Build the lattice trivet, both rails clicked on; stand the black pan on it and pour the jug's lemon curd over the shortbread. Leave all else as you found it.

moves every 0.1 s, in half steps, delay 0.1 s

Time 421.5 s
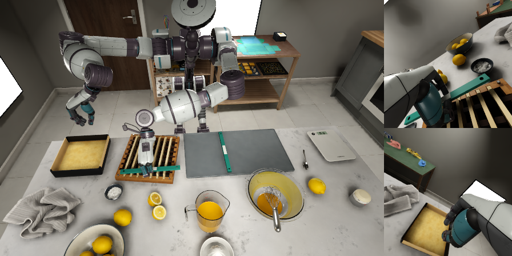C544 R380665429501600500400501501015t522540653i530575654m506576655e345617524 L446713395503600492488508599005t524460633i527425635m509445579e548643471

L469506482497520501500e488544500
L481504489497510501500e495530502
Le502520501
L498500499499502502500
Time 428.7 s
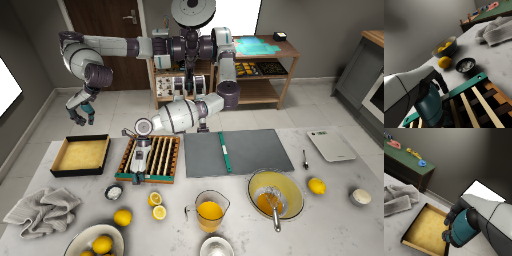C544 R380665429501600500400501501015t522540653i530575654m506576655e345616524 L439722392502600493504507600013t524466632i528418635m509446583e545659472

L500496500m500500507
L500486500t500502501i499501500m500499505
L500472500
L500464500t501499500
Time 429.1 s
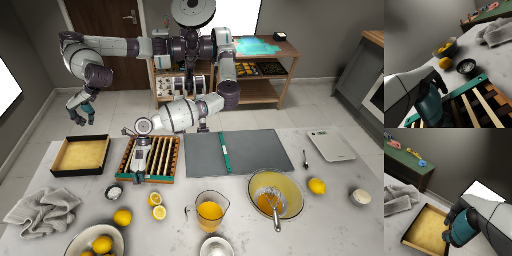C544 R380665429501600500400501501015t522540653i530575654m506576655e345617524 L439720392502600493504507600017t524469633i526418635m508446592e545658472

L509470500502502501500t500498500m500500501
L524482498506504501500t500497500
L535494495508506502500t500497500
L538500494508506502500t500497500
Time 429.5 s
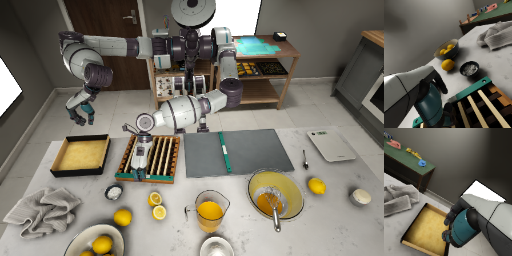C544 R380665429501600500400501501015t522540653i530575654m506576655e345617524 L442715392501600495506504600014t524467634i526419635m509446593e548655471

L530502496508506502500
L514500499
hold
hold
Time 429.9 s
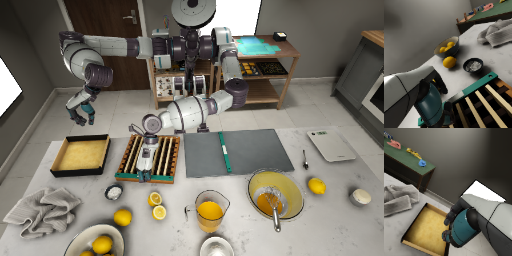C544 R380665429501600500400501501015t522540653i530575654m506576655e345617524 L447715392500600500510500600012t524465634i526419635m509446593e554655471

hold
Lt500498500i500504500
Lt500497500i501505500
Lt500497500i501505500
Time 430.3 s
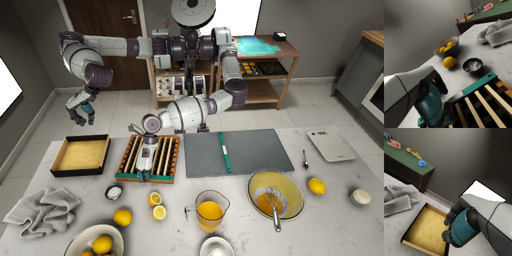C544 R380665429501600500400501501015t522540653i530575654m506576655e345617524 L447715392500600500510500600011t524464634i526420635m509446593e554655471

Lt500497500i501505500
Li500505500
Lt500497499i500505500
Lt500496499i501505500
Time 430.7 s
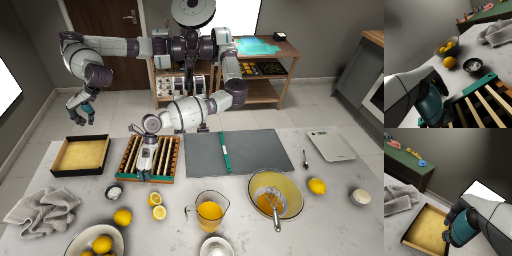C544 R380665429501600500400501501015t522540653i530575654m506576655e345617524 L447715392500600500510500600004t524460634i527427635m509446593e554655471

Lt500496500i501505500
Lt500496500i501505500
Lt500496500i500504500
Lt500496500
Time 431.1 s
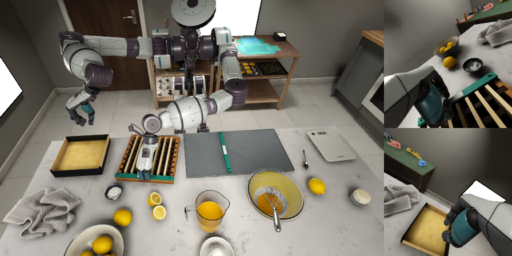C544 R380665429501600500400501501015t522540653i530575654m506576655e345617524 L447715392500600500510500600000t524456633i528433636m509446593e554655471

Lt500496500
Lt500496500
Lt500499500
Lt501496497i501505497m500500499
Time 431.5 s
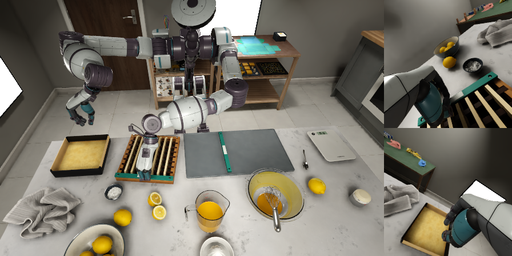C544 R380665429501600500400501501015t522540653i530575654m506576655e345617524 L447715392500600500510500600000t524452634i528434636m509446593e554655471

Lt500498499i500503499m500501496
hold
Li500502499m500500496
Lm500500497
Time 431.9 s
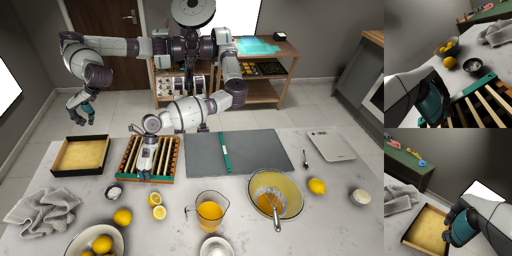C544 R380665429501600500400501501015t522540653i530575654m506576655e345617524 L447715392500600500510500600000t524452633i528435636m509447589e554655471

Lm500499497
hold
Lt500499499i500501499
hold
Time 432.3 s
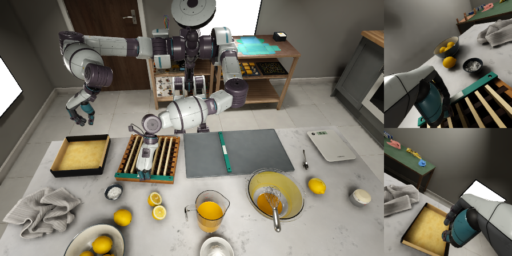C544 R380665429501600500400501501015t522540653i530575654m506576655e345617524 L447715392500600500510500600000t524452633i528435636m509445586e554655471

L500502500
L500508500
L500512500
L501512498
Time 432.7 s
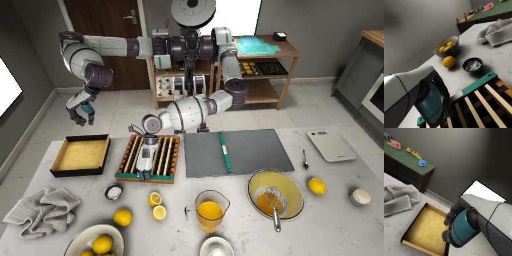C544 R380665429501600500400501501015t522540653i530575654m506576655e345617524 L447716392500600500510500600000t524452633i528435635m509445586e554655471

L501512498
L500512500
L500512500
L500514500500498500500
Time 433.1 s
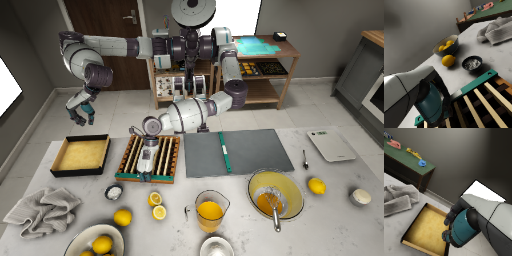C544 R380665429501600500400501501015t522540653i530575654m506576655e345617524 L447718391500600500510500600000t524452633i528435635m509445586e553657471

L500514500
L500518500501500498500t501495498i501504499
L500524500501500498500t502488494i502511495
L500528500t503481490i503516490m500500497
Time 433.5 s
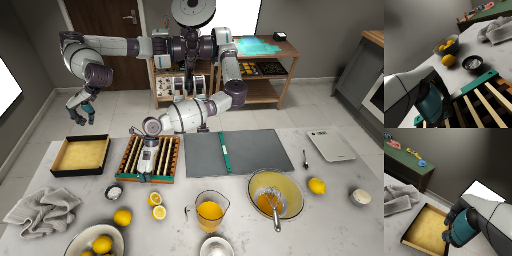C544 R380664430501600500400501501015t522540653i530575654m506576655e345616524 L447719391500600499509501600000t524451632i528436634m509445586e553657471

L499532502i503516490m500500496
L499536502
L500538500i503516491m500500497
Lm500499497
